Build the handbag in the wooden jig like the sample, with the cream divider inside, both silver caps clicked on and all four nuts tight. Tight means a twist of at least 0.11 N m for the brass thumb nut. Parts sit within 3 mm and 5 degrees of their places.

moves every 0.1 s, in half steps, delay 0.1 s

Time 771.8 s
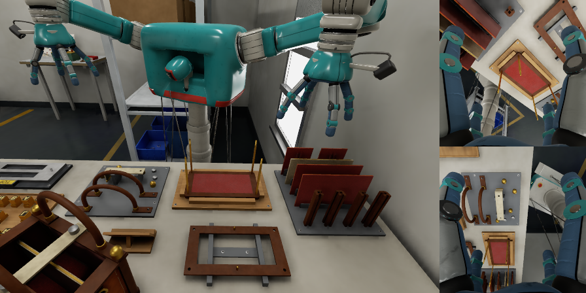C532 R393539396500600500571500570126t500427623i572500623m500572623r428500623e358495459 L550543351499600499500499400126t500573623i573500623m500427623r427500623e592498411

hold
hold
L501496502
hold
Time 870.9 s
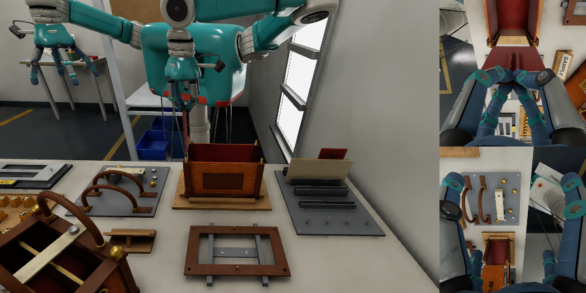C532 R393539396500600500571500570126t500427623i572500623m500572623r428500623e358494459 L477552377499600501571501430002t500508622i509500622m500493623r492500622e549490386

L501518502
L501518504
L501518502
L501516502
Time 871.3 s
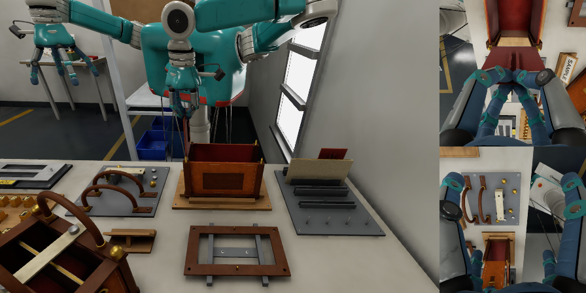C532 R393539396500600500571500570126t500427623i572500623m500572623r428500623e358494459 L477556377499600502571502430002t500508622i509500622m500493623r492500622e549492386

L501516502
L501514502
L501510502
L501504504
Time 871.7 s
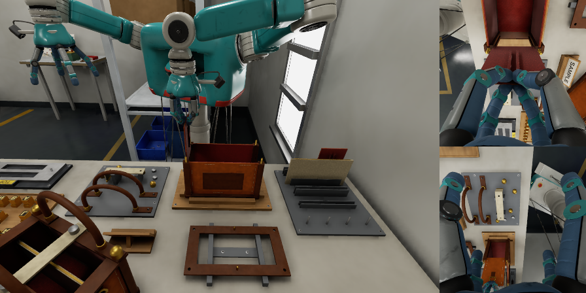C532 R393539396500600500571500570126t500427623i572500623m500572623r428500623e358494459 L477560377499600502571502430002t500508622i509500622m500493623r492500622e548493385

hold
hold
hold
L501510502
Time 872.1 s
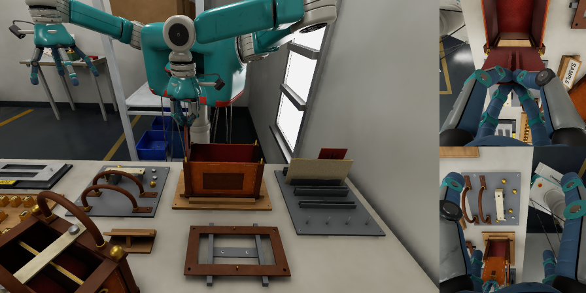C532 R393539396500600500571500570126t500427623i572500623m500572623r428500623e358494459 L477561377499600502571502430002t500508622i509500622m500493623r492500622e548494385

L501524502
L501542502
L501556502
L501564502
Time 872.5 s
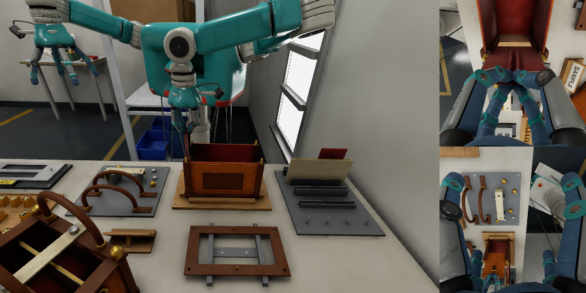C532 R393539396500600500571500570126t500427623i572500623m500572623r428500623e358494459 L477569377499600502571502430002t500508622i509500622m500493623r492500622e548496384

L501562502
L501554502i475499481m501527480
L501544502500500500500e489520493
L501530502e494514496
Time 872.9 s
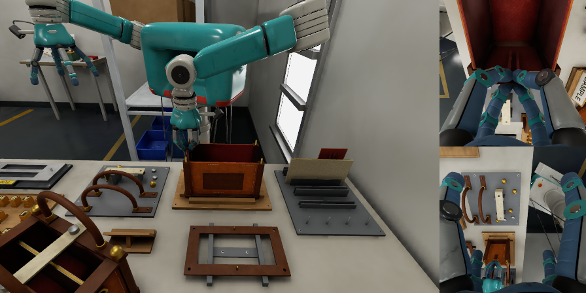C532 R393539396500600500571500570126t500427623i572500623m500572623r428500623e358494459 L477582377499600502571502430002t500508622i509500622m500493623r492500622e546504381

L501520504t500487492i480500486m501521486r519500487e495508498
L501508504t500496497i493500496m500508496r507500496
Lt500501500i501500500m500499500r499500500
Lt500502500i502500500m500498500r498500500
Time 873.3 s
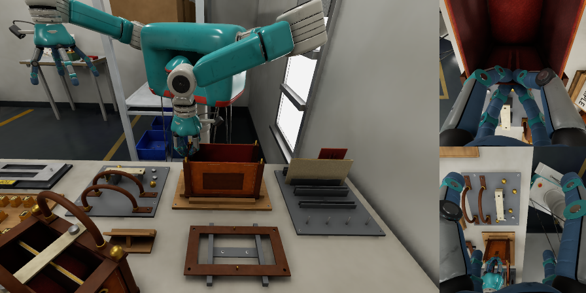C532 R393539396500600500571500570126t500427623i572500623m500572623r428500623e358494459 L477586377499600502571502430003t500509622i509500622m500492623r492500622e544505381

Lt500503500i503500500m500497500r497500500
Lt500504500i504500500m500496500r496500500
Lt500513500i513500500m500485499r486500500
L501498502t500515500i515500500m500483499r484500500
Lt500509501i511500501m500487500r489500501
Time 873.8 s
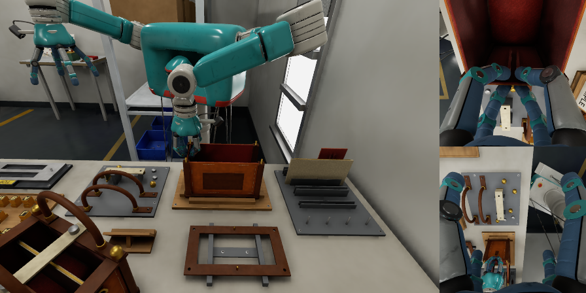C532 R393539396500600500571500570126t500427623i572500623m500572623r428500623e358494459 L477587377499600502571502430014t500515622i514500622m500487623r487500622e544505381

Li505500501m500495501r495500501
Li500500501
hold
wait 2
L501484502
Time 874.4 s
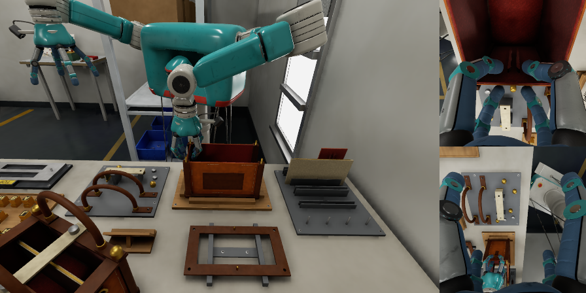C532 R393539396500600500571500570126t500427623i572500623m500572623r428500623e358494459 L477587377499600502571502430035t500524623i524500623m500476623r476500623e544505381

L503470501
L511460502500504500500
L524456506500510500500
L550466509500518500500
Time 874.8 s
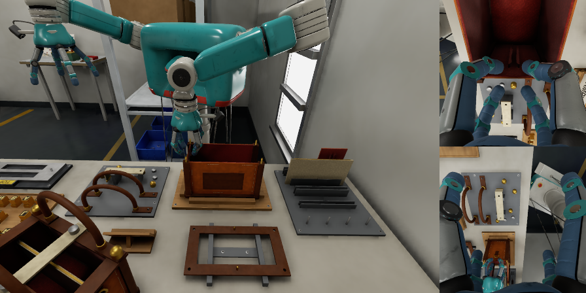C532 R393539396500600500571500570126t500427623i572500623m500572623r428500623e358494459 L478581377499600502570502429035t500524623i524500623m500476623r476500623e546503382

L577480512500528500500
L593488514501534502500
L596490517501536502500
L599490519500538500500
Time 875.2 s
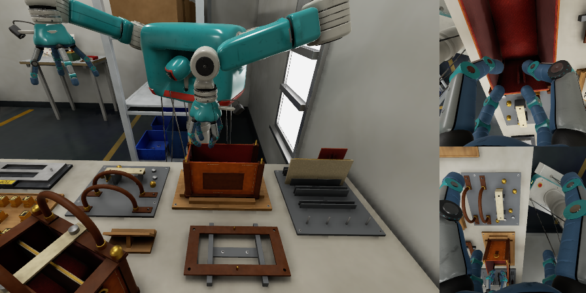C532 R393539396500600500571500570126t500427623i572500623m500572623r428500623e358494459 L493577379499600502555502416035t500524623i524500623m500476623r476500623e562500387

L601490518500538500500
L600490516500536500500
L597490515498536501500
L597490515498538501500
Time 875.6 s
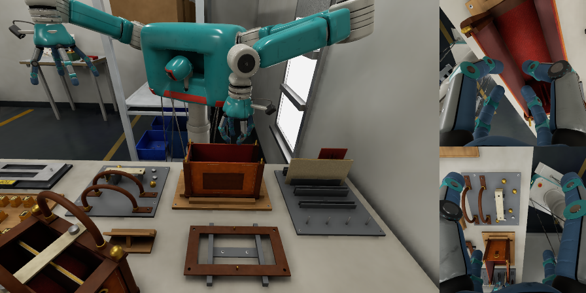C532 R393539396500600500571500570126t500427623i572500623m500572623r428500623e358494459 L518575383499600502526502403035t500524623i524500623m500476623r476500623e587499405

L594492516500536500500
L587496515500532500500
L580502515500530500500
L584508513502534499500
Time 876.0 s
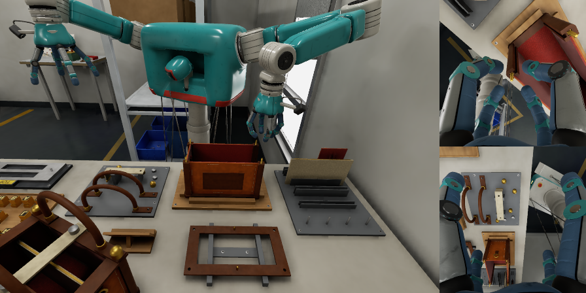C532 R393539397500600500571500570126t500427623i572500623m500572623r428500623e358494459 L535574385499600501503501400035t500524623i524500623m500476623r476500623e597499418

L593512514502536499500
L597512515500536500500e531504582
L597512515500538500500
L597514515501538502500
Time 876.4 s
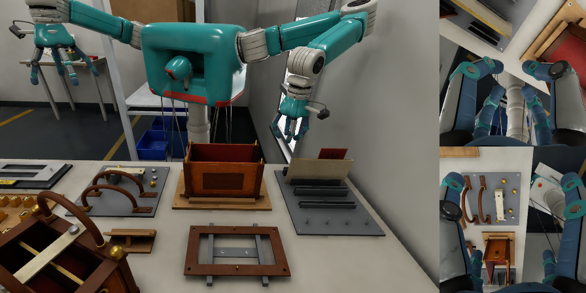C532 R393538396500600500571500570126t500427623i572500623m500572623r428500623e358494459 L556577388499600502477502403035t500524623i524500623m500476623r476500623e605499436

L600514516500538500500
L597512515500538500500
L597512515500538500500e504502550
L595514514500536500500e503504544
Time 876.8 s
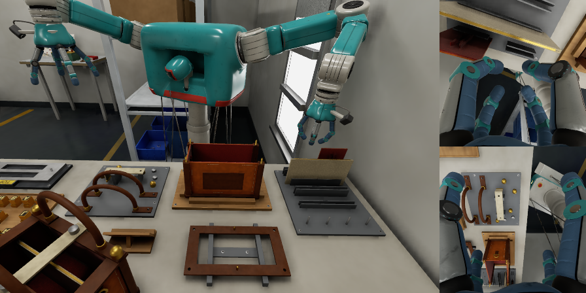C532 R393539397500600500571500570126t500427623i572500623m500572623r428500623e358494459 L577580391499600502451502413035t500524623i524500623m500476623r476500623e607499450

L586516513500534500500e502504529
L562524511500526500500
L536532506500514500500
L518532502500506500500
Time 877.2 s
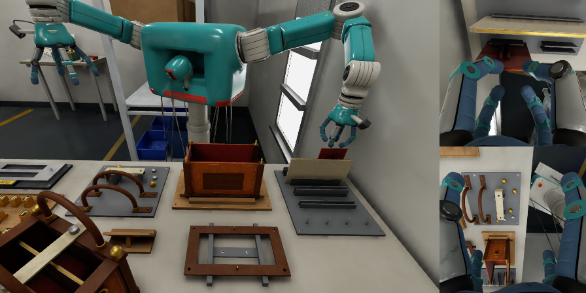C532 R393538397500600500571500570126t500427623i572500623m500572623r428500623e358494459 L596585394499600503432501427035t500524623i524500623m500476623r476500623e608500457

L504526500
L499514503
hold
hold
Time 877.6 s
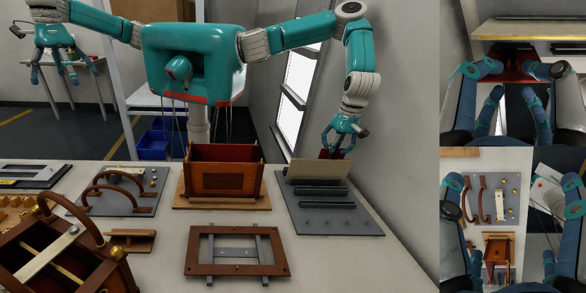C532 R393539396500600500571500570126t500427623i572500623m500572623r428500623e357494459 L598591394500600503430502429035t500524623i524500623m500476623r476500623e608500454

L500498500
hold
L500502500500502500500
L500504500498502501500t500496500i496500500m500504500r504500500
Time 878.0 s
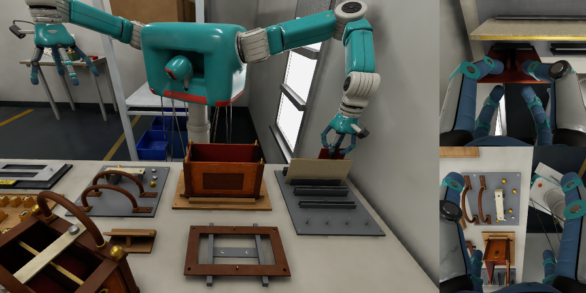C532 R393539396500600500571500570126t500427623i572500623m500572623r428500623e357494459 L598591394500600503430502429035t500524623i524500623m500476623r476500623e608500454

Lt500495500i495500500m500505500r505500500
Lt500495500i495500500m500505500
Lt500495500i494500500m500505500r505500500
Lt500495500i494500500m500505500r505500500
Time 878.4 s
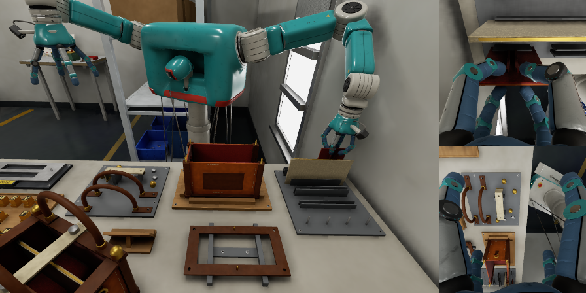C532 R393539397500600500571500570126t500427623i572500623m500572623r428500623e358494459 L598592394499600502429501430027t500520623i520500623m500480623r480500623e608500454

Lt500495500i494500500m500505500r505500500
Lt500495500i494500500m500506500r505500500
Lt500495500i494500500m500506500r505500500
Lt500495500i494500500m500506500r505500500
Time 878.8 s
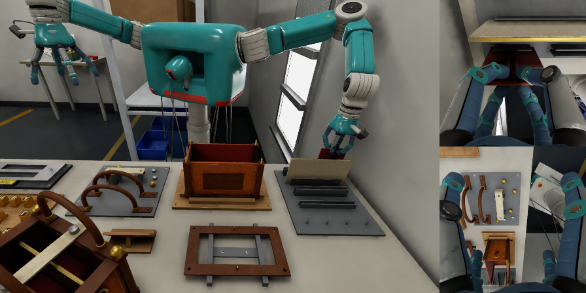C532 R393539397500600500571500570126t500427623i572500623m500572623r428500623e358494459 L598592394499600502429501430016t500514623i514500624m500485624r485500623e608500454

Lt500495500i494500500m500506500r505500500
Lt500495500i498500499m500501499r506500500
Lt500496498i492500496m500508496r507500497
Lt500489493i481500488m500519488r517500489
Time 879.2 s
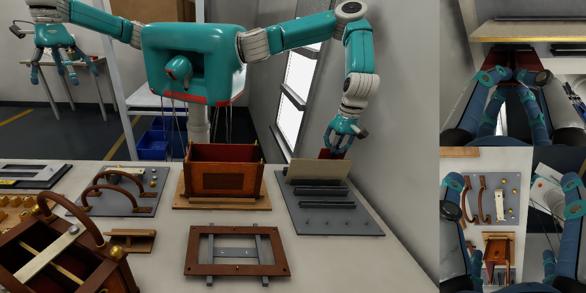C532 R393539397500600500571500570126t500427623i572500623m500572623r428500623e358494459 L598592394499600502429501430008t500509624i510500624m500488624r488500624e608500454

Lt500482487i472500480m500528480r526500480
L500496500t500481486i472500478m500528479r526500479
L500486500t500483487i473500479r525500481
L502472499t500483488
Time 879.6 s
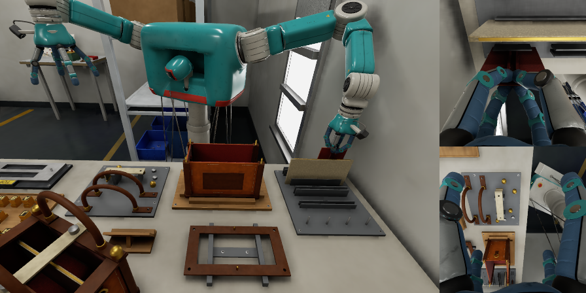C532 R393539397500600500571500570126t500427623i572500623m500572623r428500623e358494459 L598591394499600502429501430003t500507622i507500623m500491622r491500622e608500454

L502456499m500526481r524500482e500502523
L500446500t500484489e500504523
L493452498499504498500
L486460497499510498500
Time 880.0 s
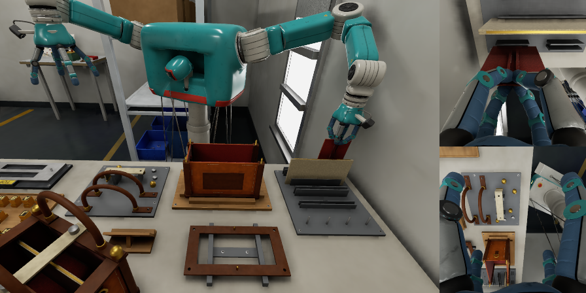C532 R393538397500600500571500570126t500427623i572500623m500572623r428500623e358494459 L598582393499600502429501430002t500507622i507500623m500491622r491500622e608500458

L471452492500520500500
L453438490501530502500
L441426486500538500500e501504491
L432424483500546500500
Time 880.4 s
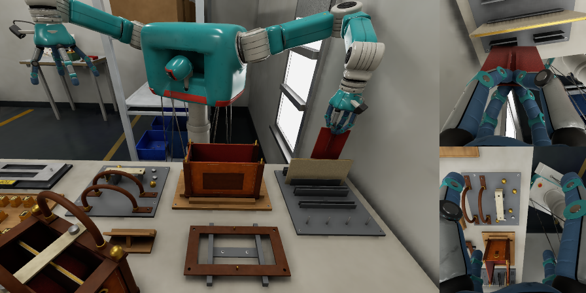C532 R393539397500600500571500570126t500427623i572500623m500572623r428500623e358494459 L590571391500600502417501444002t500507622i507500623m500491622r491500622e608499459

L419438479498554501500
L411456478499560503500
L404466476501564502500
L401470475500566500500
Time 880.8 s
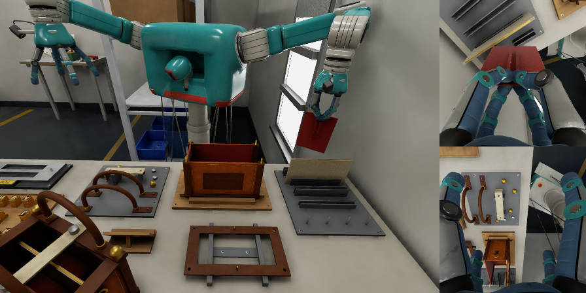C532 R393538397500600500571500570126t500427623i572500623m500572623r428500623e358494459 L571558387500600501401500484002t500507622i507500623m500491622r491500622e607499451

L402472477498566501500
L402472477499564503500
L404472476501564502500
L405474476501562502500
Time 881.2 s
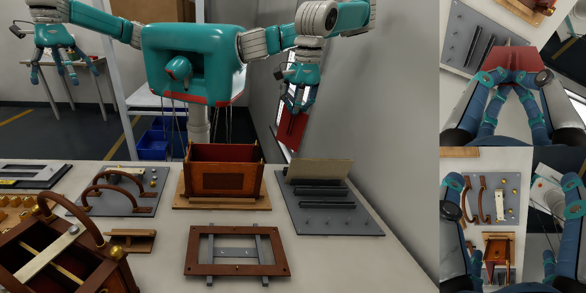C532 R393538397500600500571500570126t500427623i572500623m500572623r428500623e358494459 L549552381500600500406501533002t500507622i507500623m500491622r491500622e603498433

L419482479499554503500
L437492485499542503500
L456502491500530500500
L473506495500520500500
